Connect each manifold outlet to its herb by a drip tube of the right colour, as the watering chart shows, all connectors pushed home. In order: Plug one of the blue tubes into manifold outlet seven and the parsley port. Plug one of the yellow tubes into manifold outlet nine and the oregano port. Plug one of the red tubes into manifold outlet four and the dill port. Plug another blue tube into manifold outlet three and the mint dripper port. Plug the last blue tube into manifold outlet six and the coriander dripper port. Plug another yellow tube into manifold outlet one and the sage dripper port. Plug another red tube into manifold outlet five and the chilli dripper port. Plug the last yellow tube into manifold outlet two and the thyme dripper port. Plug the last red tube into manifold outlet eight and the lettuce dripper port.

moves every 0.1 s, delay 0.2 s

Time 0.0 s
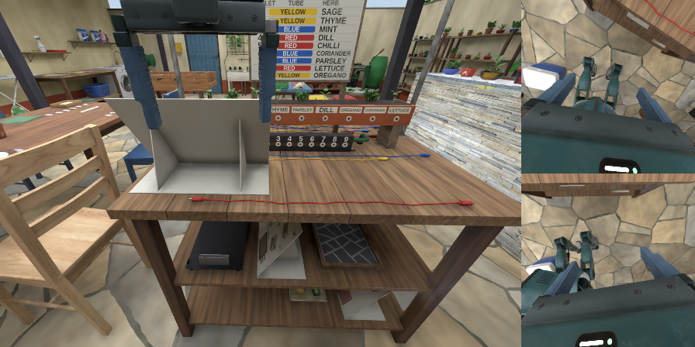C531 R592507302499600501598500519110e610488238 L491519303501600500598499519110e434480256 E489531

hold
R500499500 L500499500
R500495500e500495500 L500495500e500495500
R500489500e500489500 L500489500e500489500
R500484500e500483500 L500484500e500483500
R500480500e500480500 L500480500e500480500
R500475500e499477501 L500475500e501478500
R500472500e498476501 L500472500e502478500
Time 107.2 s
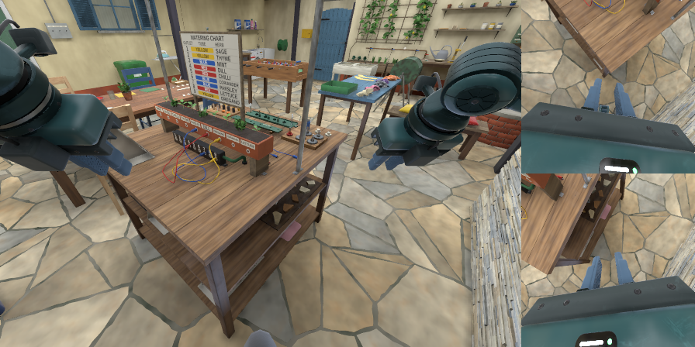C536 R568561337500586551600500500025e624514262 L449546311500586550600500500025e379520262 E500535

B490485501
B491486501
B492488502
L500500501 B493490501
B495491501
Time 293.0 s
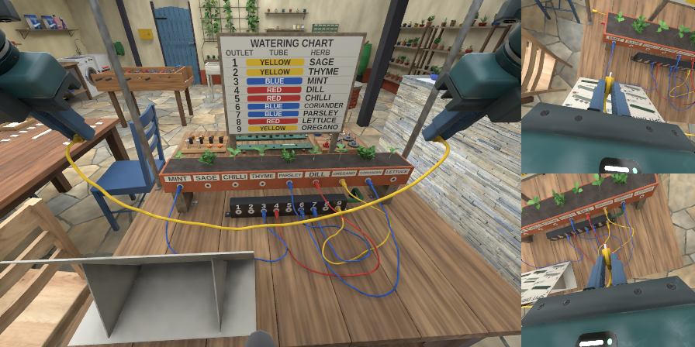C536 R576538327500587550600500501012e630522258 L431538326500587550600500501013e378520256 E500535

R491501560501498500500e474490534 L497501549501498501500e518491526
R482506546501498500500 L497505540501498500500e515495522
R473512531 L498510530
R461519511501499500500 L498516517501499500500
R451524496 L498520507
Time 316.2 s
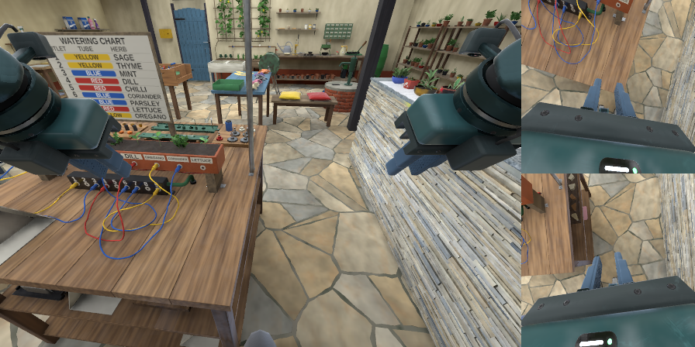C536 R558546311500586550600500500024e627518261 L448547311500586551600500500025e380518259 E500535

B503495505
B505493507
B507491510
B509489512
B510486514
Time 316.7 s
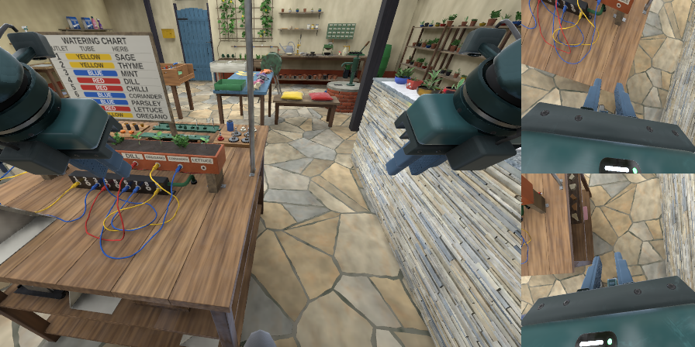C536 R558546311500586550600500500024e627518261 L448547311500586551600500500025e380518259 E500535

B512484516
B513483519
B515481521
B517479522
B518477524
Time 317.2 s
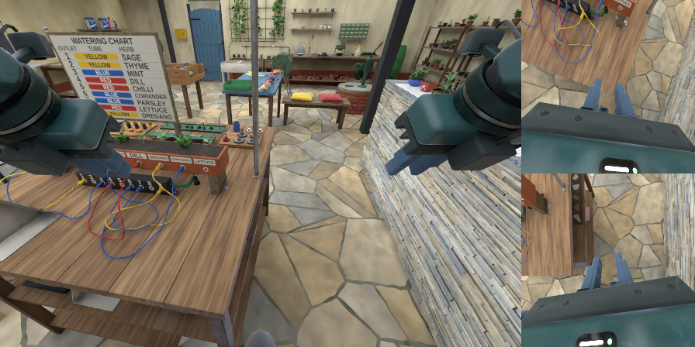C536 R558546311500586550600500500024e627518261 L448547311500586551600500500025e380518259 E500535

B519476526
B520474528
B522472530
B524470532
B525469533
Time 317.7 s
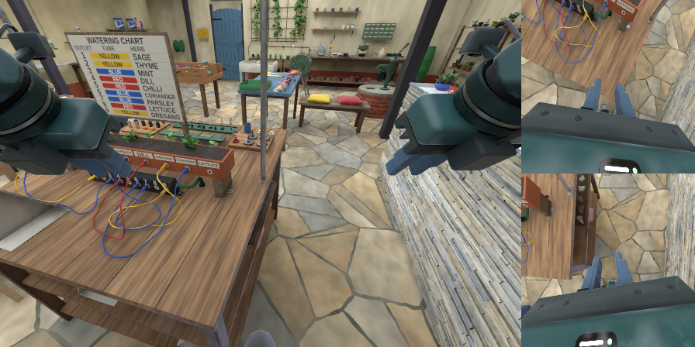C536 R558546311500586550600500500024e627518261 L448547311500586551600500500025e380518259 E500535

B526468534
B526467536
B527466538
B529465539
B530463539
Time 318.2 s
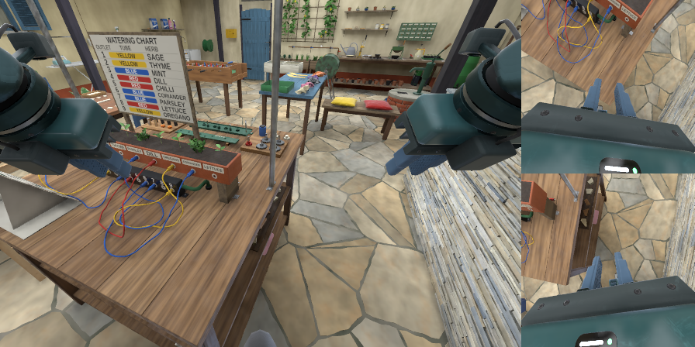C536 R558546311500586550600500500024e627518261 L448547311500586551600500500025e380518259 E500535

B531462540
B531462542
B532461543
B532461543
B532460543
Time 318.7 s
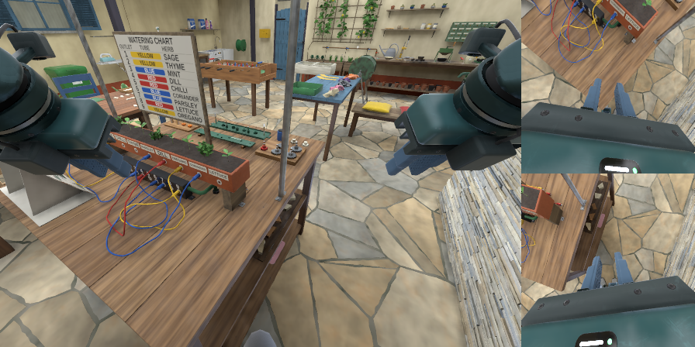C536 R558546311500586550600500500024e627518261 L448547311500586551600500500025e380518259 E500535

B533459544
B533459545
B534459545
B533459545
B533459545
